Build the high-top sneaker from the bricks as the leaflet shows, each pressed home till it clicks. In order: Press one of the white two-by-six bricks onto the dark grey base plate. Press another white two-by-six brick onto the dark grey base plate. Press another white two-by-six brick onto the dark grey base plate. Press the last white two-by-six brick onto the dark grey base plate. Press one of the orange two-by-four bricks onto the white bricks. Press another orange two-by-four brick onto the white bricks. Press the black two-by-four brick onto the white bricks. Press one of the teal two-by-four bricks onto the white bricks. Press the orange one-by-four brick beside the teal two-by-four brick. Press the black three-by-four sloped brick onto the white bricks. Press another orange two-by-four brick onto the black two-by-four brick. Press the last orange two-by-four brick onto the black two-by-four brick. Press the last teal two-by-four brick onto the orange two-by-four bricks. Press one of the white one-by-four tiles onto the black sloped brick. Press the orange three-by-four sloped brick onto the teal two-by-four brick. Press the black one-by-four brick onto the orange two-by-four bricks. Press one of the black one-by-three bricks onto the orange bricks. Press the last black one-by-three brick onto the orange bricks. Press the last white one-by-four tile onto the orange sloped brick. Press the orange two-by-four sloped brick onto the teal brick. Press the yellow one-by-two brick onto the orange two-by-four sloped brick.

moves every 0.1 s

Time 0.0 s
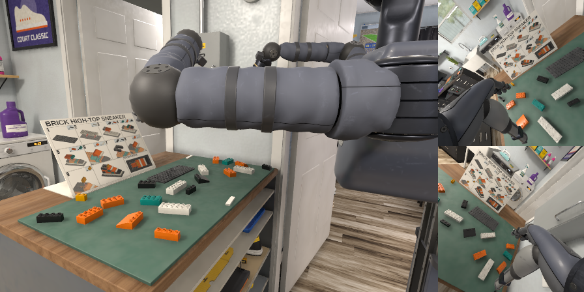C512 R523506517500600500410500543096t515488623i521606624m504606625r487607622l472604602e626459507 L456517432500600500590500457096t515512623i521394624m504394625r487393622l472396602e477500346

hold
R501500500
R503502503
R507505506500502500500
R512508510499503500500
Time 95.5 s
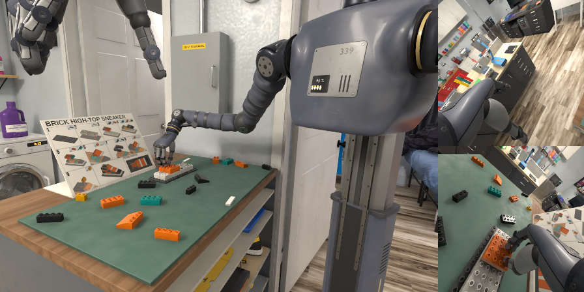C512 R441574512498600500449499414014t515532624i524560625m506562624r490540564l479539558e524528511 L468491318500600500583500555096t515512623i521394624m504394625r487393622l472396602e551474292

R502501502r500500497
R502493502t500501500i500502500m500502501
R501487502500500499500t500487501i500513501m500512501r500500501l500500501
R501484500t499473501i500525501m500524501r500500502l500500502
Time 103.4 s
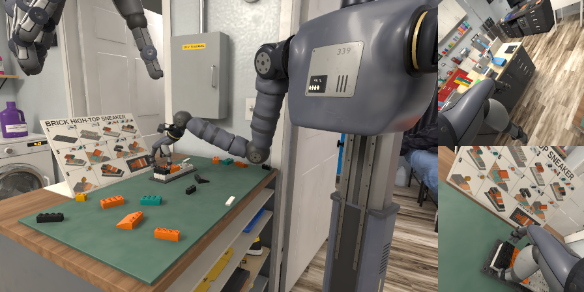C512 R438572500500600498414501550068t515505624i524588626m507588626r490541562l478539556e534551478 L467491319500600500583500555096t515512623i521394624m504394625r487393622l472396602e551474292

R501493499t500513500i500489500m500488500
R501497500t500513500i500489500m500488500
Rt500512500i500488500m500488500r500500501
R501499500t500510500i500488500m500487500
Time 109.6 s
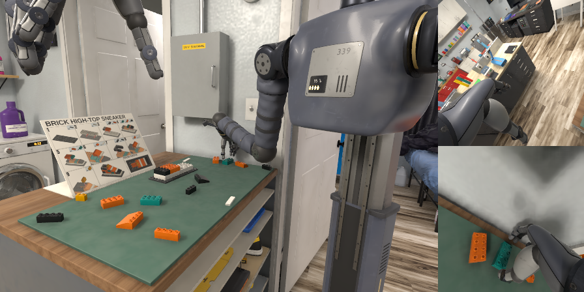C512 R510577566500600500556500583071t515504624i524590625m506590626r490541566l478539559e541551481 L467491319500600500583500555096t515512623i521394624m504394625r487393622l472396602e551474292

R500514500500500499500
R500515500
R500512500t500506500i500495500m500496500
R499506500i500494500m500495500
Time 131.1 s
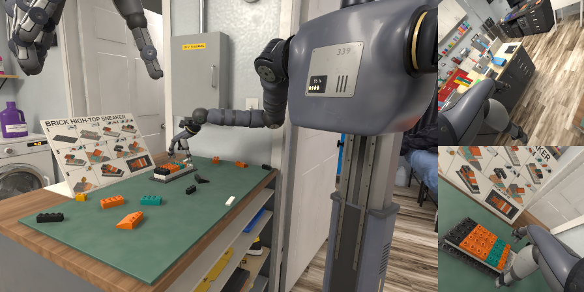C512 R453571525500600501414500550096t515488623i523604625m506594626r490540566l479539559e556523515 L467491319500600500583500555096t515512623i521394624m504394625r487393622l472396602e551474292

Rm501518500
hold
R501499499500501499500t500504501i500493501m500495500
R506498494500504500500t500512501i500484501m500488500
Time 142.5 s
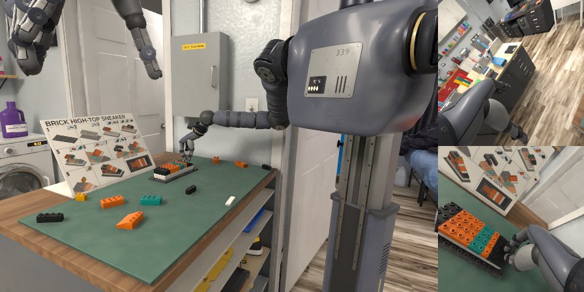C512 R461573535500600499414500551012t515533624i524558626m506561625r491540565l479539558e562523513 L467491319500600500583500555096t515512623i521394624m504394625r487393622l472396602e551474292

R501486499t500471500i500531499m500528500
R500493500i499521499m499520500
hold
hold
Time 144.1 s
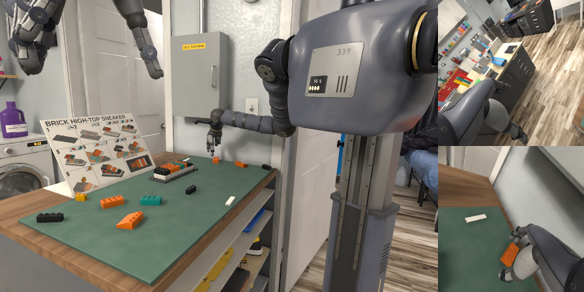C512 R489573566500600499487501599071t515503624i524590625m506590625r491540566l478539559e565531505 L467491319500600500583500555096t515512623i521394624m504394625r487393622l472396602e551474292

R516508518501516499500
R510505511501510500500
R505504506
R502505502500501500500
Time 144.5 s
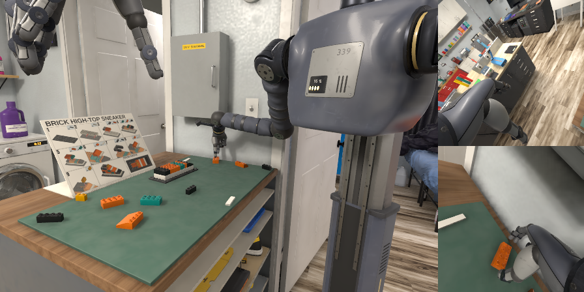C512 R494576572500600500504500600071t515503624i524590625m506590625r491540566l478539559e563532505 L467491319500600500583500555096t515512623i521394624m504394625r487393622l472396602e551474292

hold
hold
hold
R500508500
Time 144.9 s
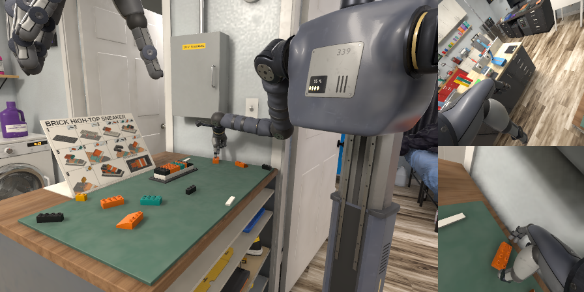C512 R494577572500600500504500600071t515503624i524590625m506590625r491540566l478539559e563532504 L467491319500600500583500555096t515512623i521394624m504394625r487393622l472396602e551474292

R500515500500500499500
R499516499
R499512500t500505500i500496500m500496500
R501507500i500495500m500495500
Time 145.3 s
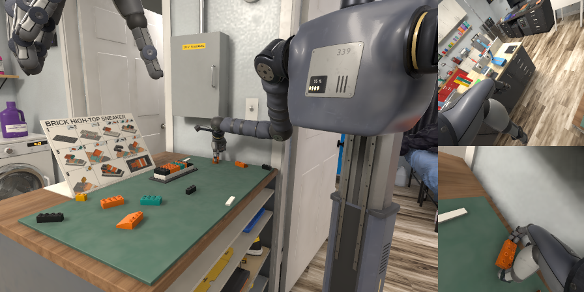C512 R494583572501600500504500600070t515504624i524589625m506589625r491540566l478539559e562534503 L467491319500600500583500555096t515512623i521394624m504394625r487393622l472396602e551474292

R501503500t500505500i500495500
Rt500504500
Rt501515499i500493500m500493499r499501498l500500498
Rt501524497i499489499m500489498r500500497l501500497
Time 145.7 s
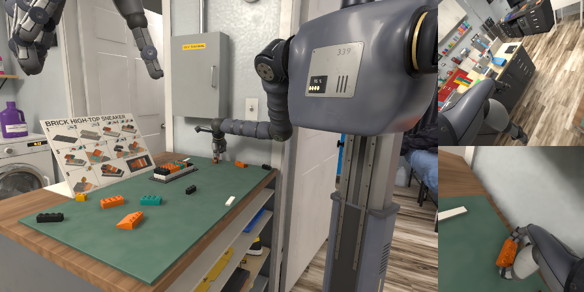C512 R494584572501600500504500600059t515510624i524585625m506585625r490540565l478539559e562534503 L467491319500600500583500555096t515512623i521394624m504394625r487393622l472396602e551474292

Ri499488499m500489498
Rt501519498i499489499r500500497l501501497
R500498499t501513499i500492500m500492499r500500497e502497502
R498491497500497500500t501510500i500494500m500494500l500500498
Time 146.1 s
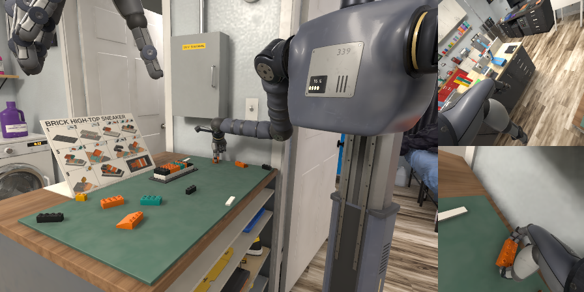C512 R494583572501600500503500600059t515510624i524584625m506584625r490540561l479540555e562534503 L467491319500600500583500555096t515512623i521394624m504394625r487393622l472396602e551474292

R494483493500492500500t500507500i500496500m500496500r500500497l500500498
R488478485501483500500t500506500m500497500l500500498
R482476477501474499500t500505500i500497500r500501499l500501499
R476481470501467499500r499502500
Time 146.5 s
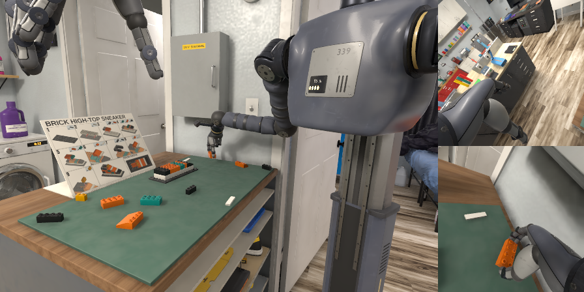C512 R488574564502600502473499596060t515509624i524584625m506584626r490540559l479540553e567530505 L467491319500600500583500555096t515512623i521394624m504394625r487393622l472396602e551474292

R473488467500463499500r499501501l500500501e514482510
R472493465500461499500t501508500i499496500m500496499e510484510
R472493465501460500500t501510499r500501499l500500499e504492506
R472493465501460500500r500501498e498499502
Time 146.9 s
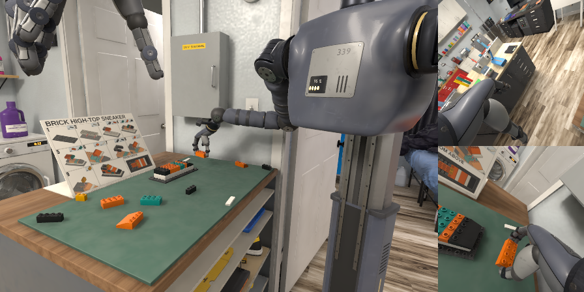C512 R475570549502600504424499565060t515509624i523584625m506584625r490542559l478540553e571524509 L467491319500600500583500555096t515512623i521394624m504394625r487393622l472396602e551474292

R472492465501460500500e493498505
R471493465501460501500t500508500i500496500l500501499e488499506
R471495466500460501500t500506500m500497500e484493512
R471496466500461501500t500505500i500497500r500500501l501500501e478496511
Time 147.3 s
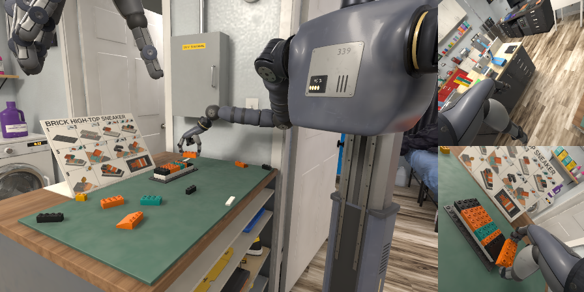C512 R463567534499600506401498511060t515509624i524584625m506584625r490542558l478541552e566523512 L467491319500600500583500555096t515512623i521394624m504394625r487393622l472396602e551474292

R472497466501460501500e473499510
R472497465501460501500r500500502l501499502e469496512
R472497465500460501500
R472497466500461502500
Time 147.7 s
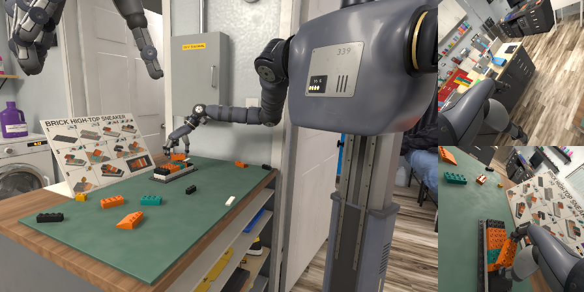C512 R450566519494600505412497453060t515509624i524584625m506584625r490542560l479540554e553521517 L467491319500600500583500555096t515512623i521394624m504394625r487393622l472396602e551474292

R474498468500463502500
R477498473500467501500
R481498478500473501500
R487498484500481501500
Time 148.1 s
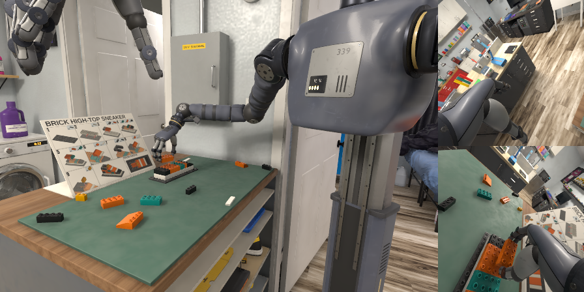C512 R440566508491600501442496419060t515509624i524584625m506584625r490542560l479540554e535518520 L467491319500600500583500555096t515512623i521394624m504394625r487393622l472396602e551474292

R492499489500488501500
R497502495500494500500
R500504499
R500503500
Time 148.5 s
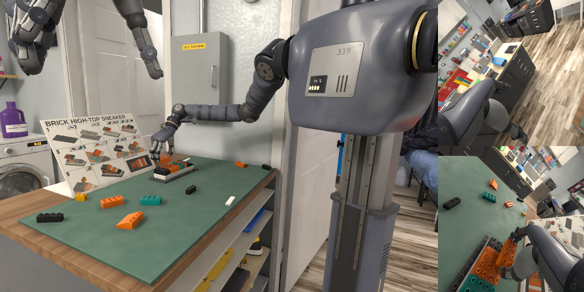C512 R439567506491600501449496414060t515509624i524584625m506584625r490542560l479540554e531517520 L467491319500600500583500555096t515512623i521394624m504394625r487393622l472396602e551474292

hold
hold
hold
R501505499500500501500
R501511499500499502500
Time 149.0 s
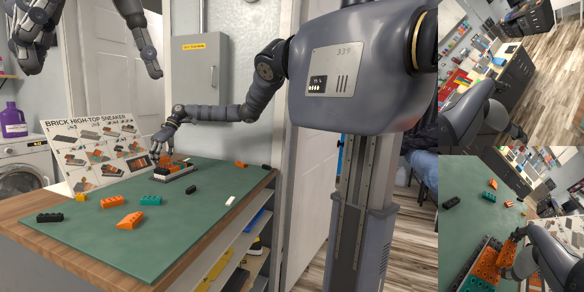C512 R439568506490599501449495414060t515509624i524584625m506584625r490542560l479540554e531518520 L467491319500600500583500555096t515512623i521394624m504394625r487393622l472396602e551474292

R500511499
R500508500
R499505500
R498502499
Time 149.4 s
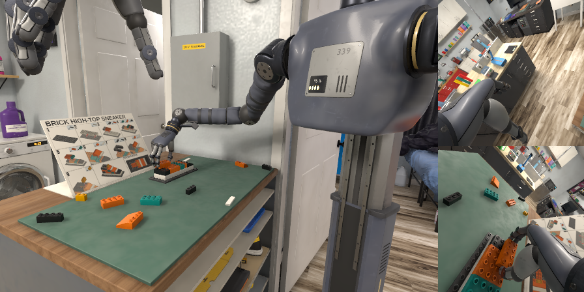C512 R438571506489599500449495414060t515509624i524584625m506584625r490542560l479540554e531520518 L467491319500600500583500555096t515512623i521394624m504394625r487393622l472396602e551474292

R498500499
R497500499
R497501500500500497500
R497502500500500494500
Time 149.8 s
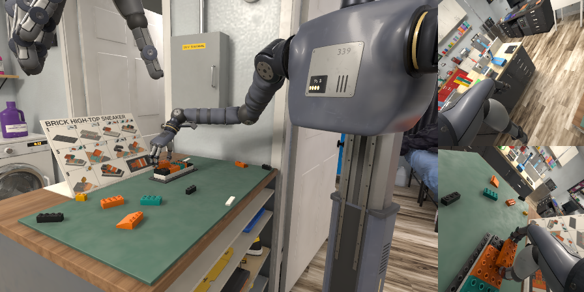C512 R437571505491600501449496414060t515509624i524584625m506584626r490542560l479540554e529519519 L467491319500600500583500555096t515512623i521394624m504394625r487393622l472396602e551474292

R498501500500500493500
R499501500500500494500t500505500i500498500m500498500
Rt500502500i500499500m500499500
R500500500500500499500t500499500i500501500m500501500
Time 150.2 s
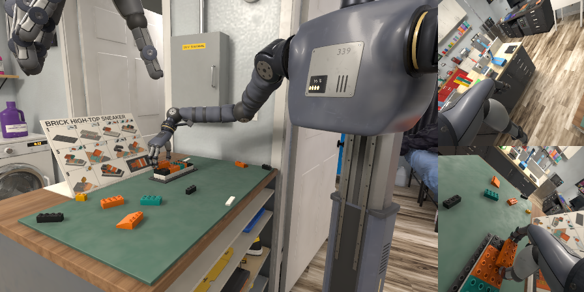C512 R437572505499600500449500414061t515509624i524584625m506584626r490542560l479540554e525517519 L467491319500600500583500555096t515512623i521394624m504394625r487393622l472396602e551474292

R500499500t500498500i500502500m500502500
R500498500t500497500i500504500m500504500
R500494500i500503500m500503500
R500489500r500500501l500500501
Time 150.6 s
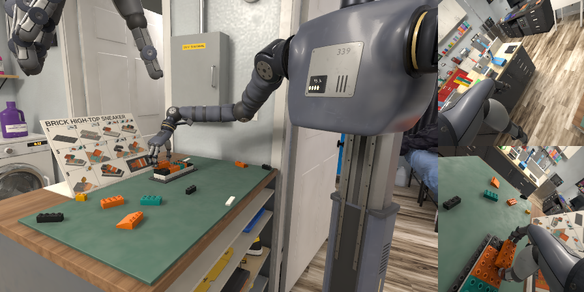C512 R437570505499600500449500414067t515506624i524588625m506588626r490542560l479540554e525517519 L467491319500600500583500555096t515512623i521394624m504394625r487393622l472396602e551474292

R500487500r500500502l500499502
R501488500499500499500t500505500i500496500m500496500r500498506l500499505
R501493501t500513500i500488500m500488500
Ri500488500m500488500r500499504
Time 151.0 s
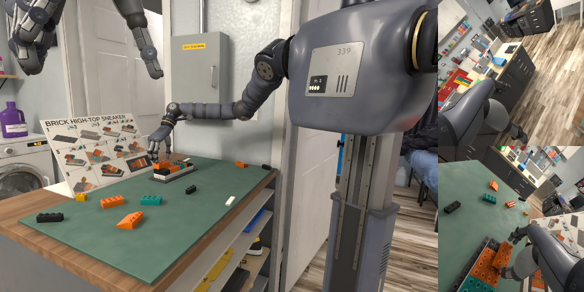C512 R437566505500600500449499414053t515513624i524581626m506581626r490540565l478539559e525515520 L467491319500600500583500555096t515512623i521394624m504394625r487393622l472396602e551474292

Rt500511500i500488500m500488500
R500499500t500510500i500488500m500487500
Rt500509500i500488500m500487500
R501499500t500509500i500494500m500494500
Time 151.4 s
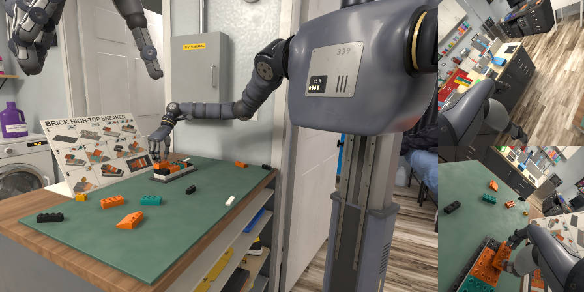C512 R437566506500600500449499414026t515525624i524566626m506565626r490540566l478539559e525515520 L467491319500600500583500555096t515512623i521394624m504394625r487393622l472396602e551474292

Rt500505500i500495500m500495500
Rt501509498i499494499m500494498r500500499l501500499
Rt500502500i500497500m500498500r500500499l501500500
Rt500508498i499495499m500496498
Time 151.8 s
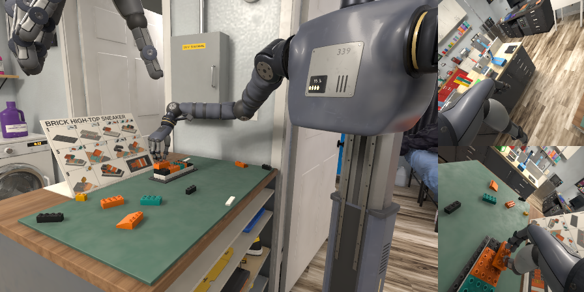C512 R437566506500600500449499414015t516531624i523561625m506561625r490540565l479539559e525515520 L467491319500600500583500555096t515512623i521394624m504394625r487393622l472396602e551474292

Rt501517494i499491497m500492496r500500497l500500498
Rt499499500i500501500m500502500r500500501l500500501
Rt499494502m500504502l500500501
Rr500500502
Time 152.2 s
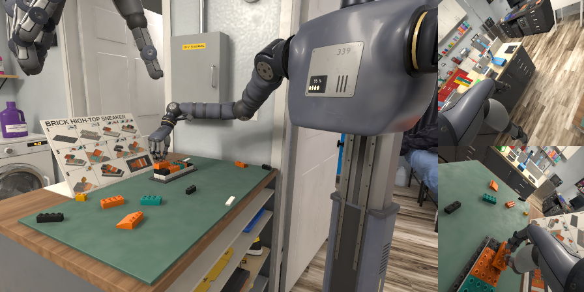C512 R438566506500600500449499414013t515533623i523561625m506561625r490540566l479539560e525515520 L467491319500600500583500555096t515512623i521394624m504394625r487393622l472396602e551474292

R500502500
R500505500
R500510500
R500515500
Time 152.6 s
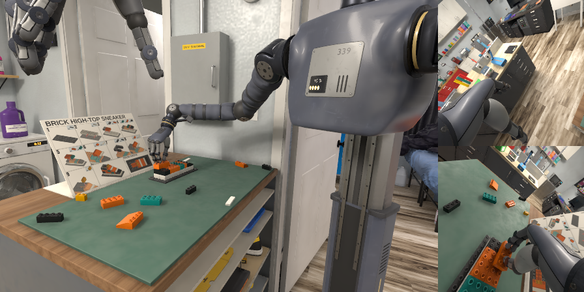C512 R437568505499600499449499414015t515531624i523562625m506561624r490540566l479539560e524516520 L467491318500600500583500555096t515512623i521394624m504394625r487393622l472396602e551474292

R502518501
R502519502m500503502
R502519503t501501500i501503501m500505503
Rm500506504
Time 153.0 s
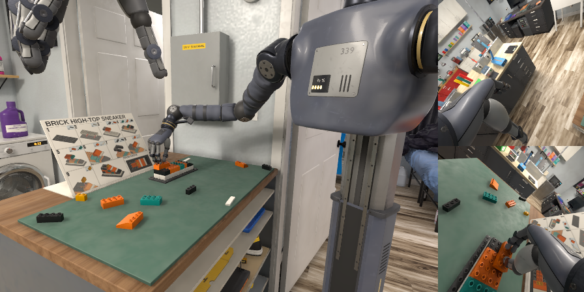C512 R437569505498600499449498414014t514530624i523560625m506559622r490540566l479539560e524517519 L468491318500600500583500555096t515512623i521394624m504394625r487393622l472396602e551474292

Ri501504501e502501500
R501516503m501507505
R501507504500501498500t501502500
R501497504t501496501i501510502m501514506
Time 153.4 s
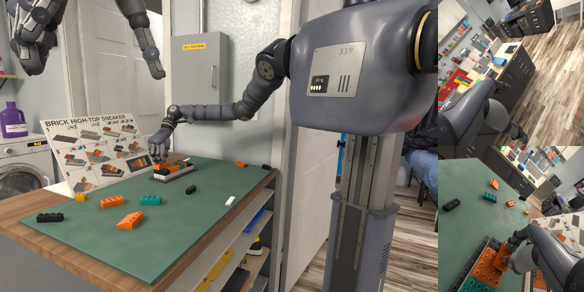C512 R437568505499600500449499414016t515531624i524563625m506561624r490540566l479539560e524516520 L468491318500600500583500555096t515512623i521394624m504394625r487393622l472396602e551474292

R501491502t500487500i501519500m500524504
R501487500t500478500i500521500m500534501
R501486499t500477500i499520499m499523498
R501487499m500509498
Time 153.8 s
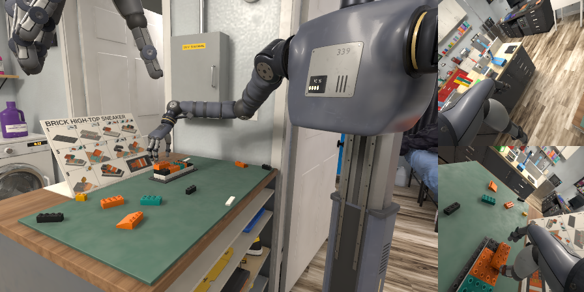C512 R437563506499600500449499414066t515509625i524587626m506593626r490540566l479539560e525514521 L467491319500600500583500555096t515512623i521394624m504394625r487393622l472396602e551474292

R501492500m500499499
hold
Rm500498500
hold
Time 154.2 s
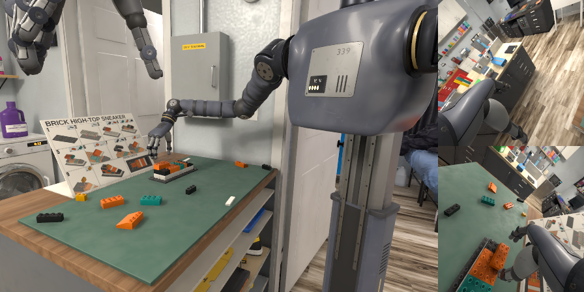C512 R438562506500600499449499414071t515504625i523590625m506591626r490540566l479539560e525514521 L467491319500600500583500555096t515512623i521394624m504394625r487393622l472396602e551474292

R500500498
R497500492500501500500
R494501483500502500500
R490502471500504500500
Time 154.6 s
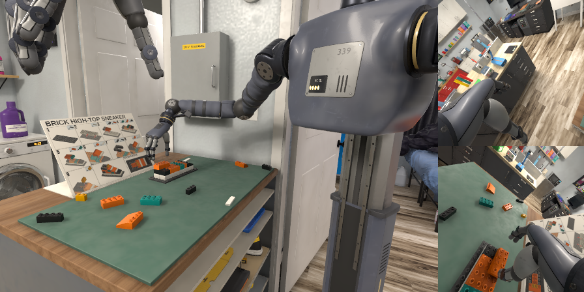C512 R436562501500600499447499415071t515504625i523590625m506590626r490540566l479539560e524514521 L467491319500600500583500555096t515512623i521394624m504394625r487393622l472396602e551474292

R486503460500507500500
R483504451500508500500e486500496
R482505447500508500500
R481507445500508500500
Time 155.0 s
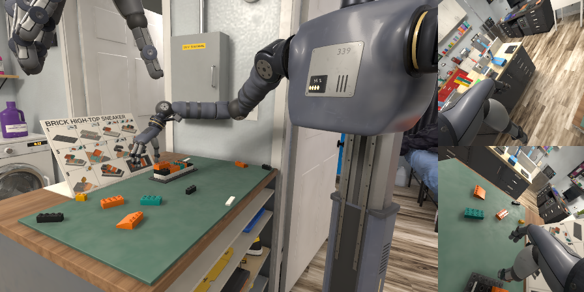C512 R428565479500600500437500422071t515504625i523590625m506590626r490540566l479539560e519514519 L467491319500600500583500555096t515512623i521394624m504394625r487393622l472396602e551474292

R481509445500508500500
R481511446499509501500
R482513447499509501500
R483514449500508500500
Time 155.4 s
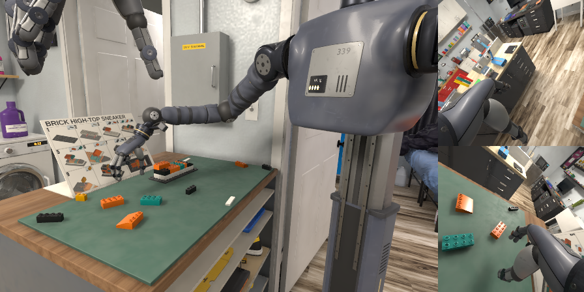C512 R420570456501600500428500431071t515504625i523590625m506590626r490540566l479539560e507517512 L467491319500600500583500555096t515512623i521394624m504394625r487393622l472396602e551474292

R483513453500507500500
R486512459500506501500
R489510467500505501500
R493507478499504501500
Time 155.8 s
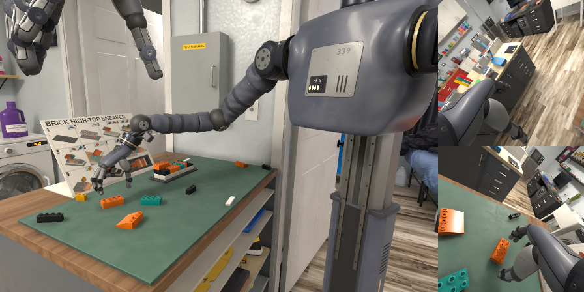C512 R413575440500600500422500437071t515504625i523590625m506590626r490540566l479539560e498524500 L467491318500600500583500555096t515512623i521394624m504394625r487393622l472396602e551474292

R495505487
R498505494500501500500
R500505498
hold
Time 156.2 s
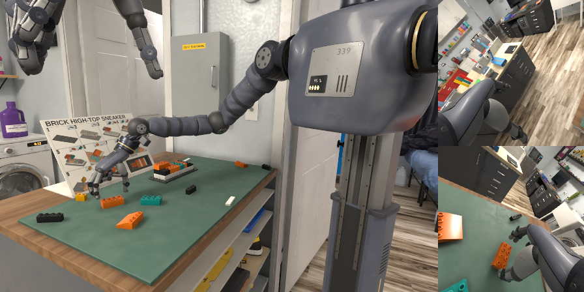C512 R413577437500600500421500438071t515504625i523590625m506590626r490540566l479539560e497526497 L467491319500600500583500555096t515512623i521394624m504394625r487393622l472396602e551474292

hold
hold
R500507500
R500515500500500501500
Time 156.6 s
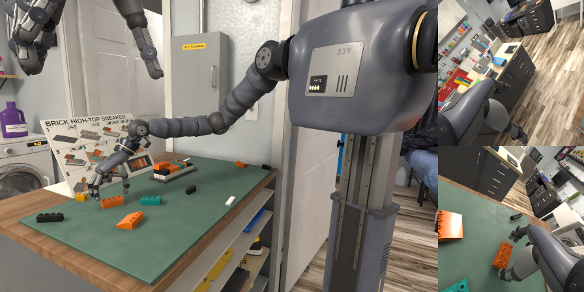C512 R413579437500600500421500438071t515504625i523590625m506590626r490540566l479539560e497527496 L467491319500600500583500555096t515512623i521394624m504394625r487393622l472396602e551474292

R500516500
R500512500t500502500i500495500m500496500
R501507500t500503500m500495500
Ri500495500m500495500
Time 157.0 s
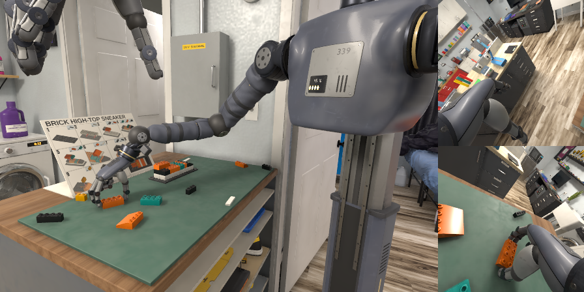C512 R413583438500600500421499438065t515506625i523586625m506587626r490540566l479539560e498529495 L467491319500600500583500555096t515512623i521394624m504394625r487393622l472396602e551474292

Rt500503500i500497500m500496500
R500500500t500503499
hold
Rt500504500i500497500m500497499
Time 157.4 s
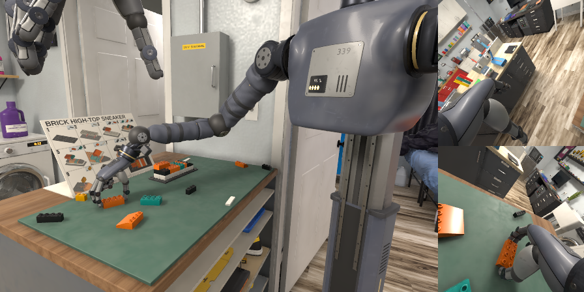C512 R413584438499600500421499438062t515508624i523584625m506584626r490540566l479539560e498529495 L467491319500600500583500555096t515512623i521394624m504394625r487393622l472396602e551474292

Rt500516500i500491500m500491498r500500497l500500498
Rt501523498i499488499m500488497
Rt501518499i499491500m500491499r500500497l501500497
R500499501t501515499i499491499r500500497l501501497
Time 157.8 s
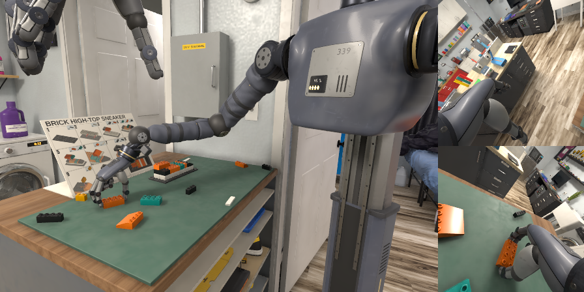C512 R413583438499600500421499438059t515509625i523583625m507583625r490540563l479539557e498529495 L467491319500600500583500555096t515512623i521394624m504394625r487393622l472396602e551474292

R502493504500499500500t501511499i500493499m500493499r500500497
R505485509t500509499i500494499m500494499r500500497l500500498
R510478521500497501500t500507500i500496500m500496500r500500497l500500498
R517474533500495501500t500506500i500498500m500497500l500500498e515479534
